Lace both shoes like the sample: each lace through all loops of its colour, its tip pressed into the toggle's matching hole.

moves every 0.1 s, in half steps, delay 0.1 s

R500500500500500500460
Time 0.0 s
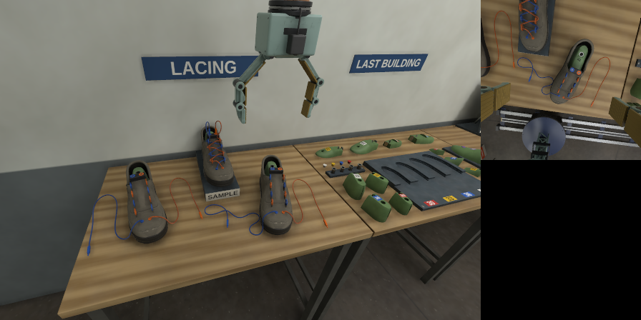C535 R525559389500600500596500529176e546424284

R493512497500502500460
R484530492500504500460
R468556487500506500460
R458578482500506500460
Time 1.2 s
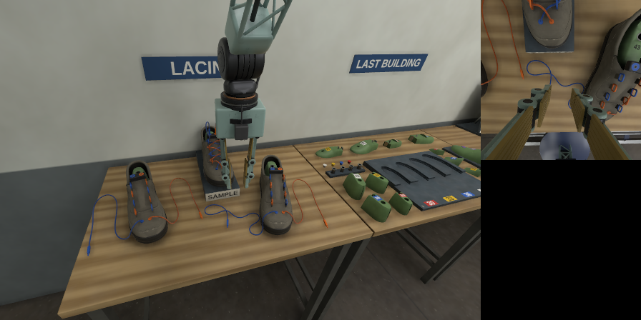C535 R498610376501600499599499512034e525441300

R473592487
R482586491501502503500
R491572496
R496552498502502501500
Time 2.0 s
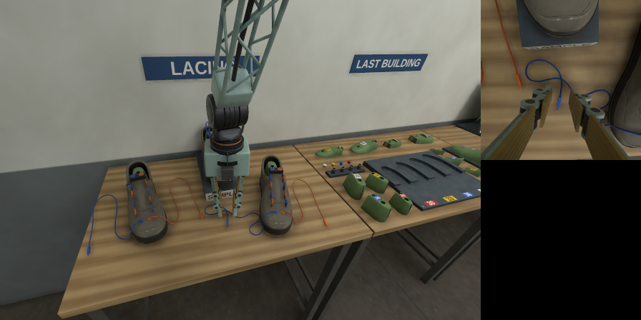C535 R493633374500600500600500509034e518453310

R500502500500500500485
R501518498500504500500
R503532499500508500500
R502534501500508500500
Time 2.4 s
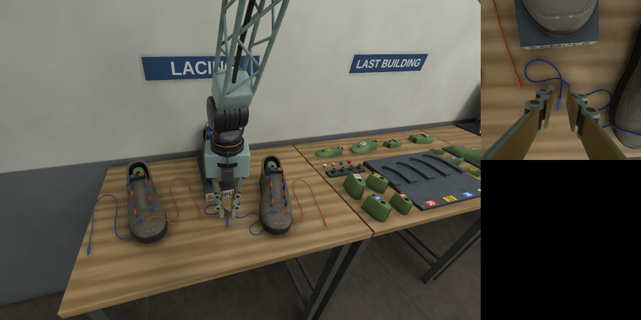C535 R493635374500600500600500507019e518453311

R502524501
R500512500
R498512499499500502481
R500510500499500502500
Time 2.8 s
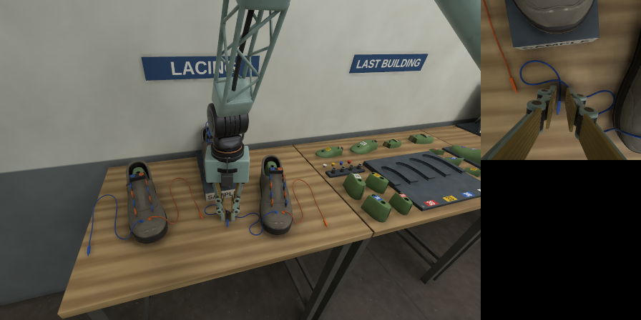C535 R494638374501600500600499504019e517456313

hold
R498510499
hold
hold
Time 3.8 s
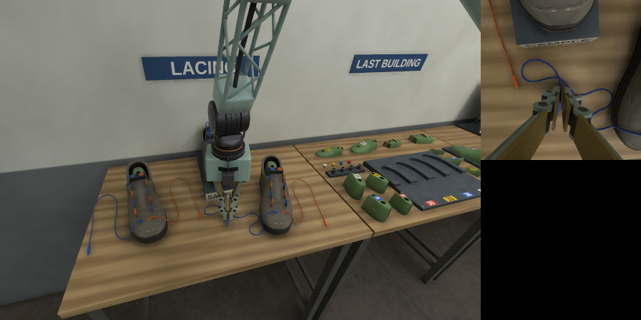C535 R494635373500600500600500508005e519453310

R538448412499434497500
R539452408497430496500
R538458420497428496500
R537460436499430497500
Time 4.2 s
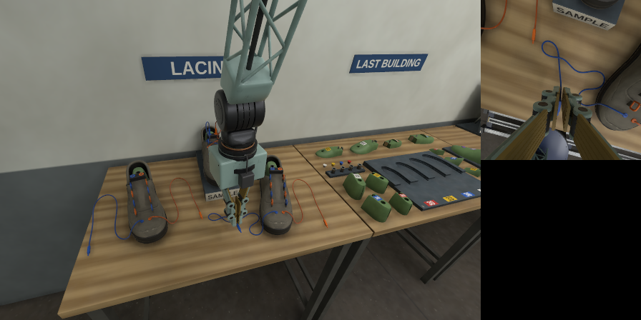C535 R502623354500600503583498556005e525435294

R532466464504440502500
R526474488504450506500
R521478501503456508500
R518482509505460509500
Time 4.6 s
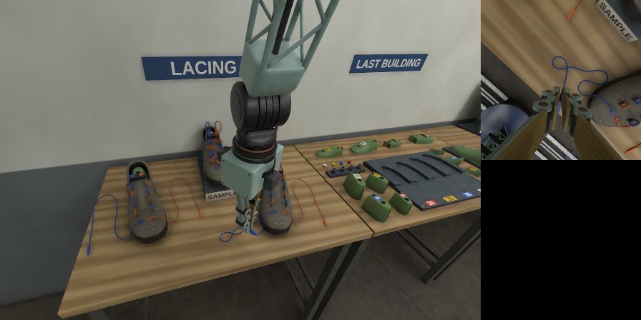C535 R508616347497600506556497583005e530429288

R517482515506464512500
R516484518504466511500
R516486518504468511500
R514486522505468513500
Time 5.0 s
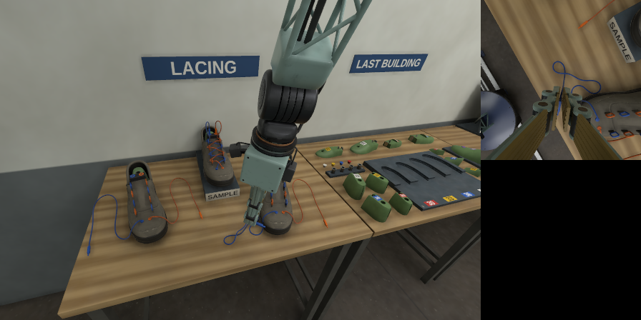C535 R512612350488599507531497595005e538427287

R516486527504466515500
R517484530501464516500
R518484533501464516500
R526484539501456521500
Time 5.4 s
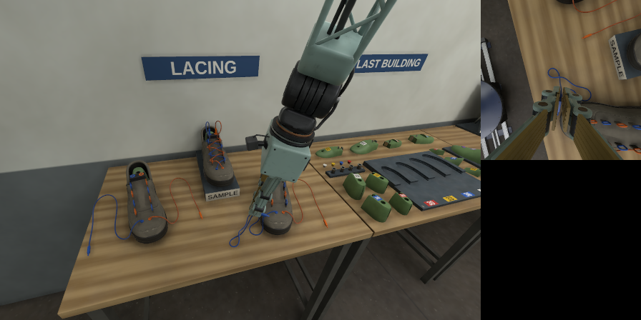C535 R515609355477597504506497600005e546427289

R535488548500448524500
R546500548498450523500
R552516540496460518500
R549526528498472510500
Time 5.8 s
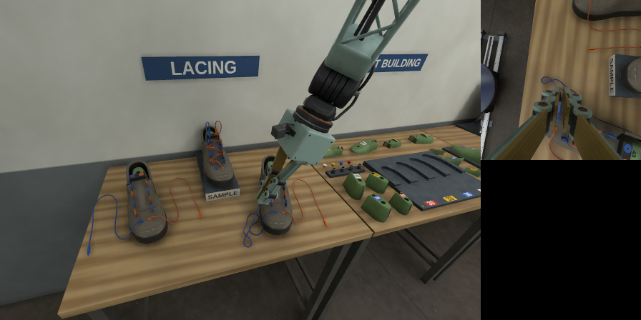C535 R523607365462592491469496595005e560437303

R543528522500482504500
R527518513502490501500
hold
hold
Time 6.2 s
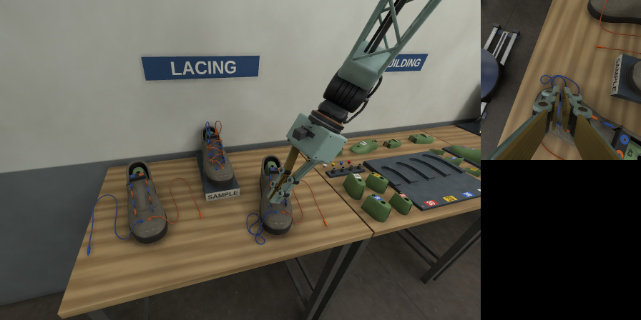C535 R531612369459590485458495590005e565443309

hold
R505508504500498500500
R512516508502496501500
R517520510
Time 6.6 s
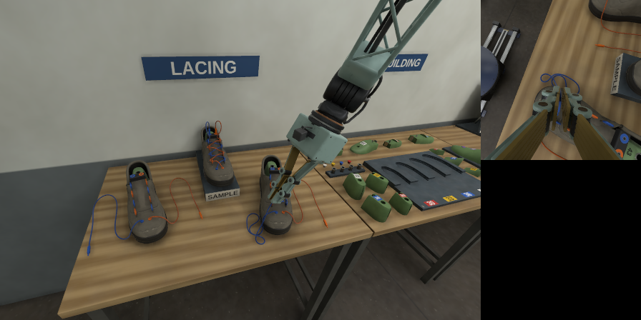C535 R531612370460590486457495590005e565443310

R518516509503498499500
R518512509504500495500
R516510508503500493500
R513510506506500487500
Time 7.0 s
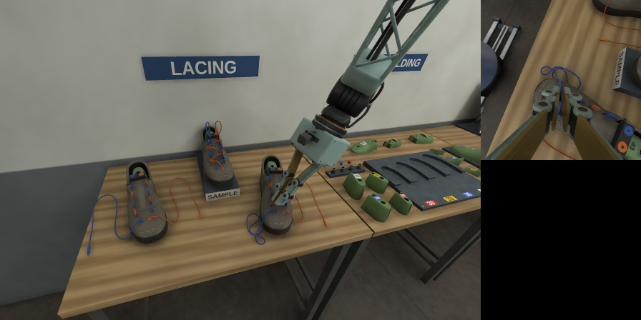C535 R535616372460591487456494590005e567445311

R506510505509500482500
R500508500512500475500
R498508499514500471500
R496506498515500469500
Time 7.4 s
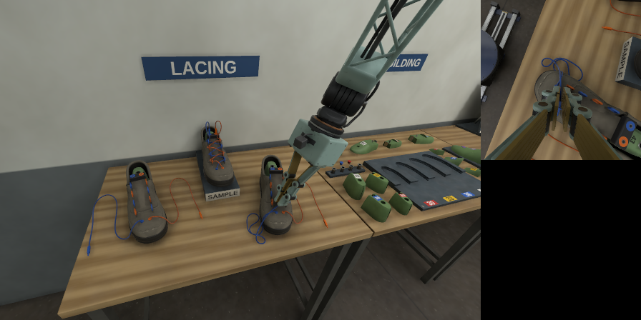C535 R537618372470595492455494589005e563443309

R496504498511500472500
R496502498507500481500
R498502499503500493510
R500500500501500498505
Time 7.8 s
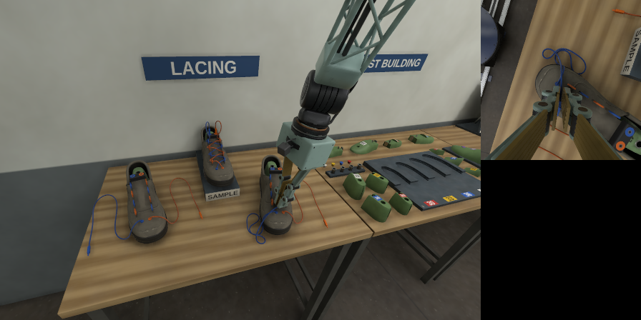C535 R536619372488599500454494589005e553439304

hold
hold
hold
hold
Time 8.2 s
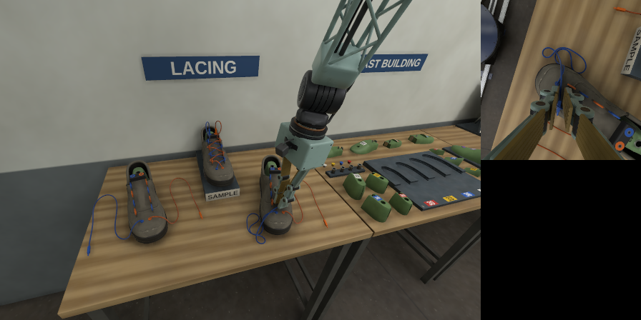C535 R536619372488599500454494589011e553439304

R500498500
R500482500503512499500
R500464500504524495513
R509460500507530494500
R520472505505534494500
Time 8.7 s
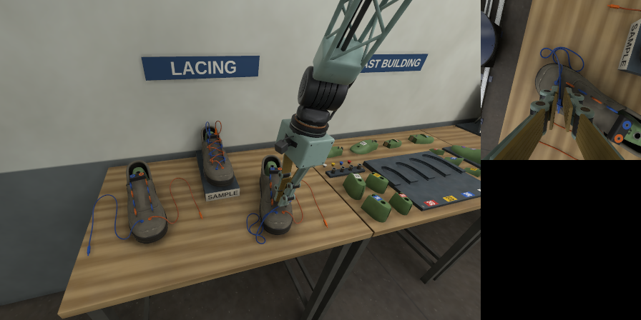C535 R536615372490599503462493592011e552436301

R535486510505536494500
R543496512506534492500
R540510510503526493500
R529518509503520495500
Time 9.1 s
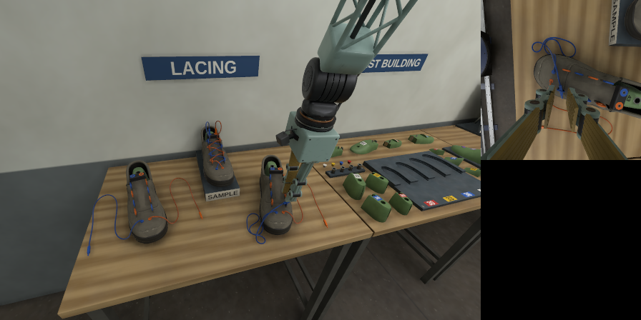C535 R543611374496599509486490599024e553432296

R514530504
R502534501
R497532501
R498524499501500498500
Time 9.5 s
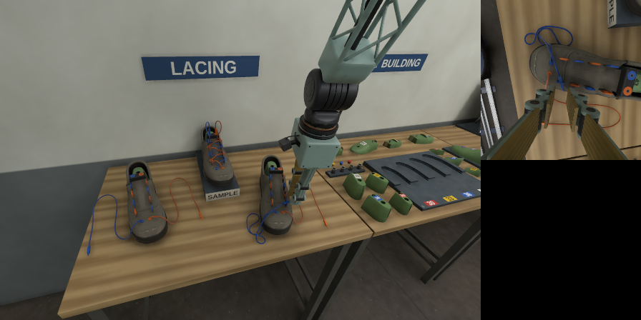C535 R546618375498599510495490599024e554436301

R498512499
R498506499
hold
hold
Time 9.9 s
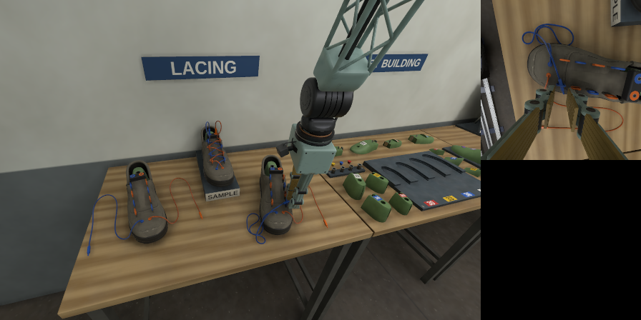C535 R546620375499599511495489599024e553437302

R500500500500500500476
hold
hold
hold
hold
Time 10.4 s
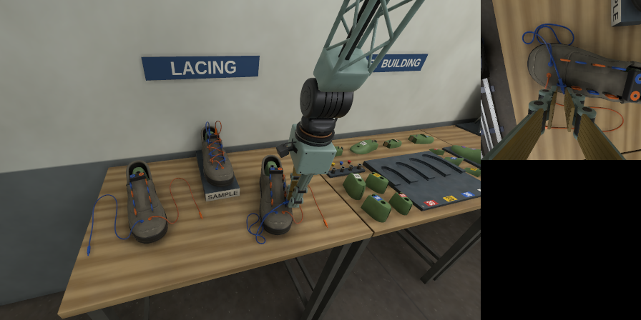C535 R546620375499599511495489599008e553437302

hold
R504498500
R521498501
R541496502
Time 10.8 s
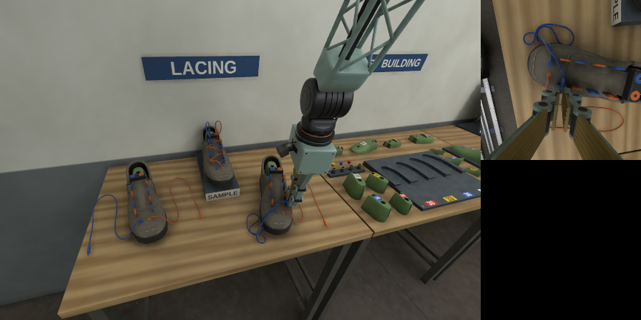C535 R547620375499599511495489599005e554437302

R553492505500502500500
R555482506498504499500
R554462512498510499500
R552440520498518499500
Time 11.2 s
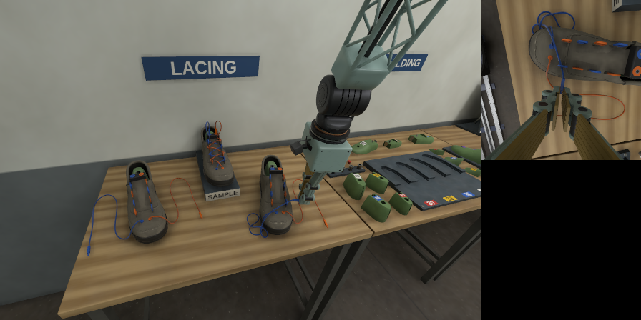C535 R557617376499599510497490599005e561435300

R554410530496526498500
R558388536495532497500
R564374542495536497500
R565370544496538498500
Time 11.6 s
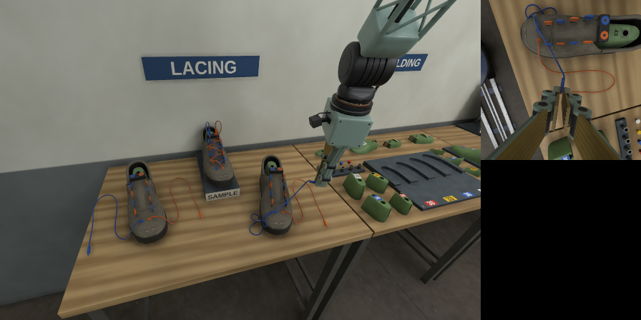C535 R568600382500600508513492599005e566430294

R566368547496538500500
R565368544496538500500
R567368545496538500500
R565368544496538500500
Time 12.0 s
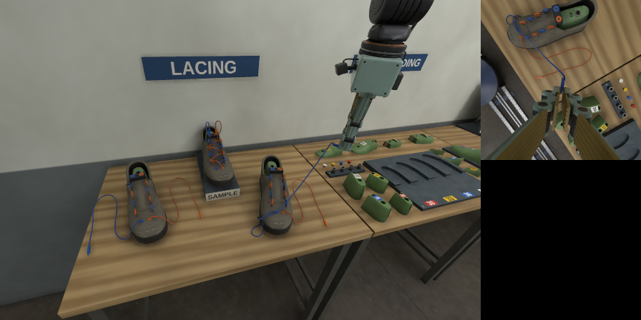C535 R582572391501600505540495591005e572425287

R565370544496538500500
R564374543496538500500
R557388538497532501500
R546410533498528499500
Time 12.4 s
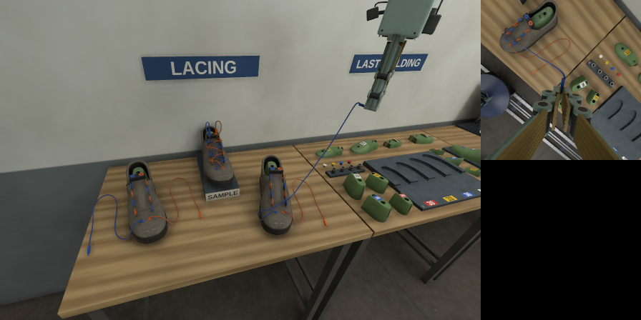C535 R597541401500600501566499575005e579426288

R534444523498524499500
R522478515498524499500
R508526502500522500500
R497566492500522500500
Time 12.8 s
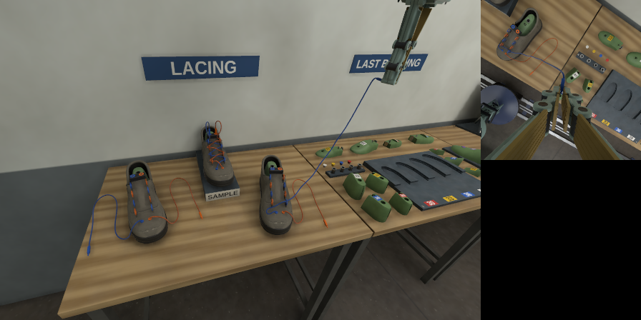C535 R603531405500600500577500563005e582428290

R490604484501526498500
R485626480501532498500
R483640476501536498500
R483646474502538501500
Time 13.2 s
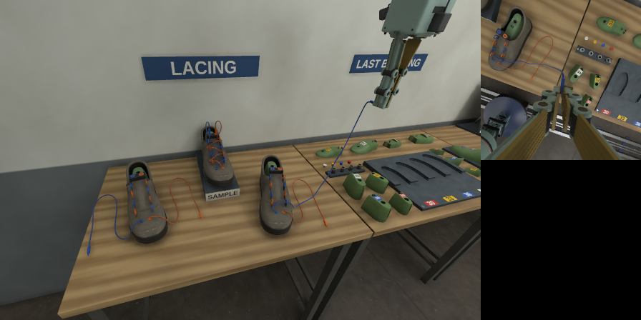C535 R602550402500600499588500547005e581429292

R483650474502538501500
R483650474502538501500
R482648474500538500500
R483648474501538498500
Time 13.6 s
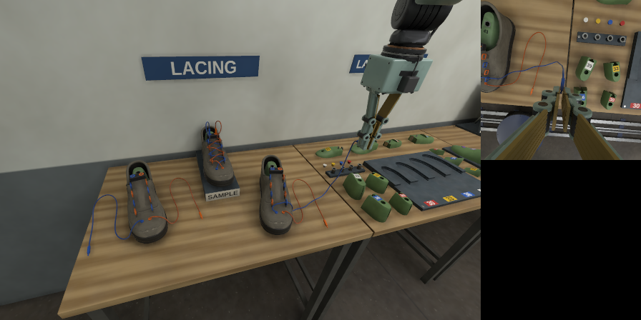C535 R598586396500600499599500516005e581437301

R483648474503538499500
R484644473502538501500
R486624469502532501500
R487602463502524501500
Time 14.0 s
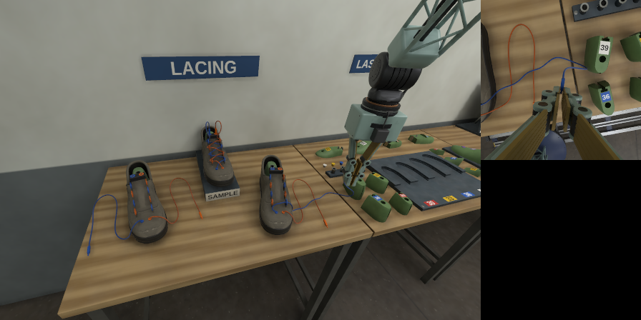C535 R595614391500600499600500492005e582445310

R486574456502514501500
R486556449500508500500
R485540442500504500500
R484532441
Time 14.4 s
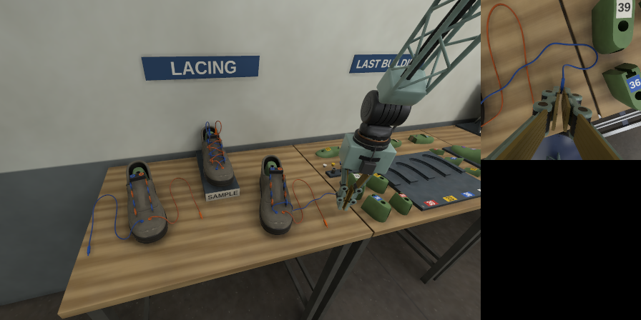C535 R592632382500600500598500479005e582451315

R485526447
R491520458497500501510
R495510478496500500508
R499502493
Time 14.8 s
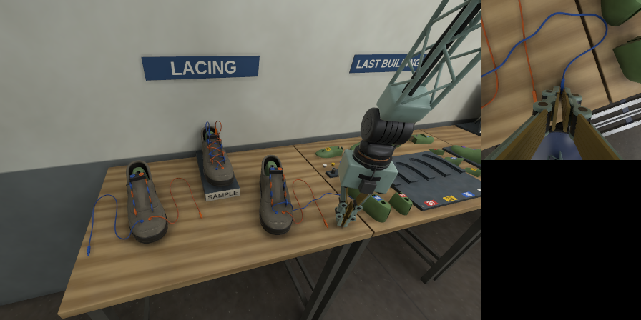C535 R589638370500600501598500478008e581450315

hold
R502498501500500500520
R501490507
R503480517
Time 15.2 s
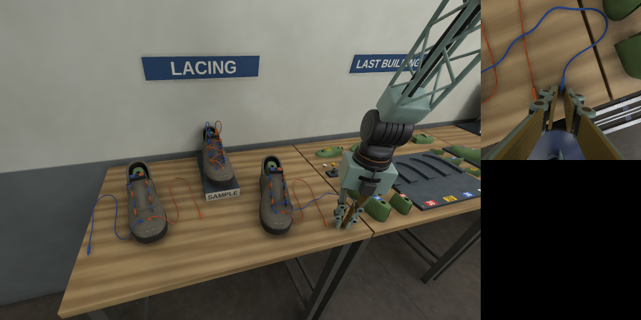C535 R589638370500600500598500478016e581449314

R508482535
R511490547
R510498545
R508500535
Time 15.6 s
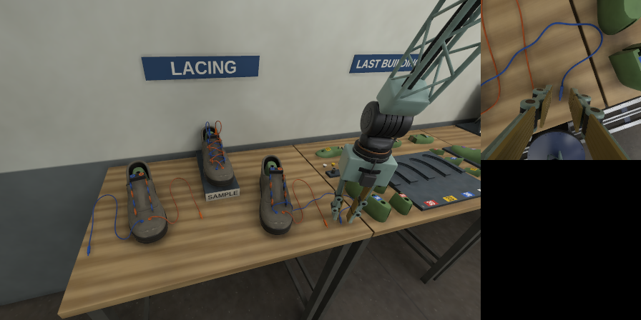C535 R590635376500600500598500478034e581450315

R505500518
hold
hold
hold
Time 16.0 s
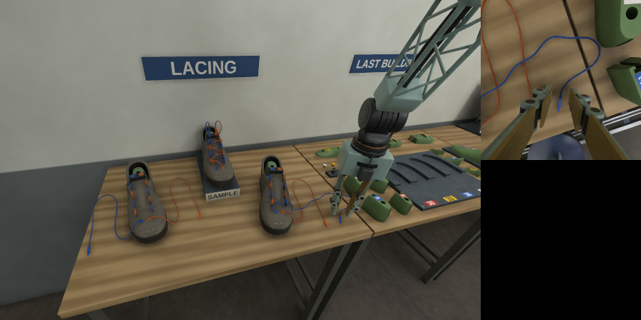C535 R592635381500600500598500478034e582452317

R501510503500502500493
R503518504
R503522504
R500516500500502500473
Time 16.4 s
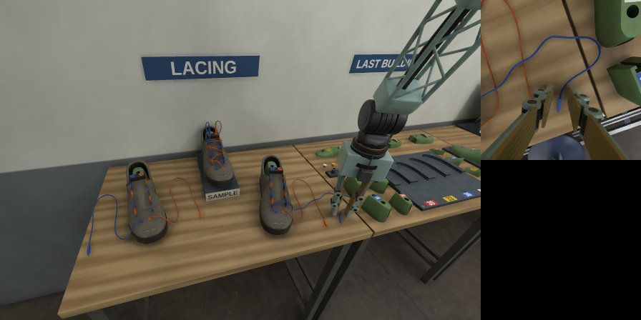C535 R592637381500600500597500477027e582453318

hold
R500504500
hold
hold
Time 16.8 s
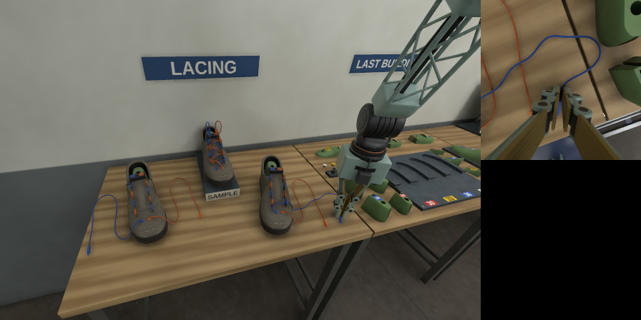C535 R592639381500600500597500476005e582455319

hold
R500498500
R498478499502504501500
R492452498503510499500
R478434496508528497500
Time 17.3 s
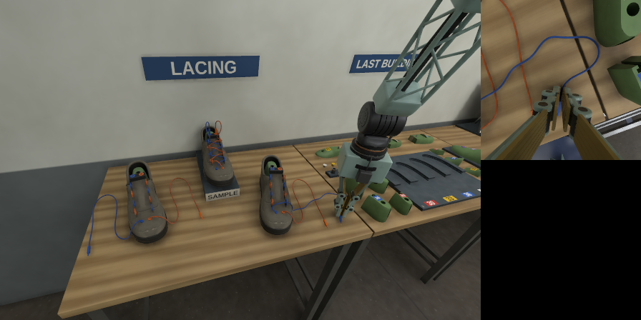C535 R592636381500600501597500474005e582454318

R465434494511546496500
R460444492512552494500
R464454492511548496500
R467462495509544495500
